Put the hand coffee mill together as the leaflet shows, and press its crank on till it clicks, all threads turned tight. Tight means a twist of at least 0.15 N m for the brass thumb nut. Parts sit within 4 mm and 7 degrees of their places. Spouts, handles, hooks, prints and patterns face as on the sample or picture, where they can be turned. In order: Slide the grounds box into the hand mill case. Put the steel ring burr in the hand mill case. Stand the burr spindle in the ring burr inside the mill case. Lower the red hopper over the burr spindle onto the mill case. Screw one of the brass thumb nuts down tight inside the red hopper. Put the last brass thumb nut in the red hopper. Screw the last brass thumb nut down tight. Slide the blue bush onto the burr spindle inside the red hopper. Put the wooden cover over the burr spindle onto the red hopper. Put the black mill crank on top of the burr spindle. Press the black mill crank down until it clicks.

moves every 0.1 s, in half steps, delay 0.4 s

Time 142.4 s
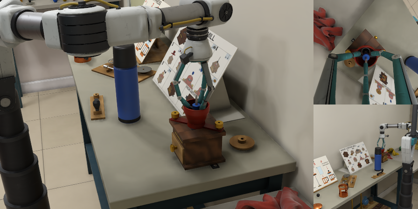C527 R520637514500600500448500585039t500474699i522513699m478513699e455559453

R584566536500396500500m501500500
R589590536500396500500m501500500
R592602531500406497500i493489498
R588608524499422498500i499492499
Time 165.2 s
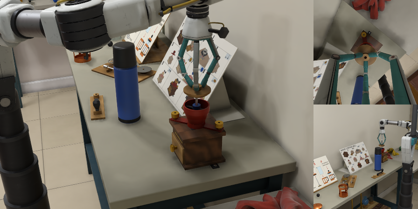C527 R520622514500600500407500463020t500483698i514508698m486508698e455556454

R496540501
R497536502
R497526502
hold
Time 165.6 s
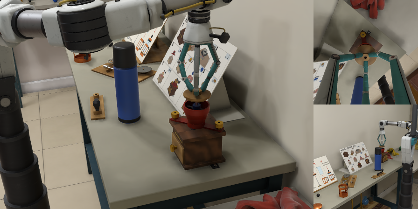C527 R520626514498600500407498463020t500483698i514508698m486508698e456557454

Ri483489493m518488492
hold
hold
hold
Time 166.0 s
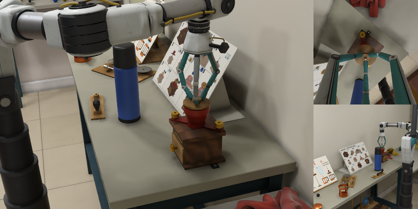C527 R520633514498600500407498463020t500483698i514508698m486508698e456559454

Rt500510497i487492495m514491495
R497496500t500503499i496497498m505497498
Rt500499500i501500500m499500500
R497492500t500499500i501501500m499501500
R497476502t500499500i501501500m499501500e498486501
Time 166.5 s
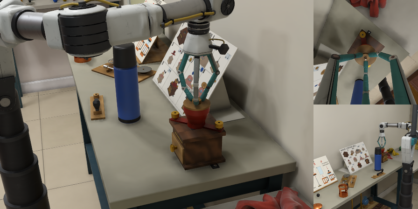C527 R520633514498600500407498463020t500483698i514508698m486508698e456559453

R496458505t500498500i502501500m498501500e500482503
R492436520499496498500e504476509
R485430542499490498500i503501500m498501500
R478454577500482500500t500498501i503502501m498501501
